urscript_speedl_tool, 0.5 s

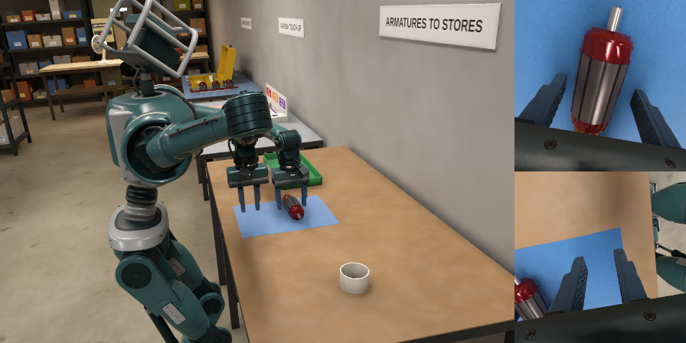R -55 537 1121, 1 100 -1, -98 1 -18, 30. L 71 596 1247, 1 100 -1, -98 0 -19, 70. Base. Camera 633, -2 36 93, 100 6 0

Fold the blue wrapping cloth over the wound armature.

speedl(in_tool([0.000, 0.000, 0.000, 0.00, 0.00, 0.00]), a=5) # right
rq_move(185) # right
speedl(in_tool([-0.082, 0.044, -0.084, -0.01, 0.10, 0.02]), a=5) # left
rq_move(116) # left
set_base([0.000, 0.000, 0.000])
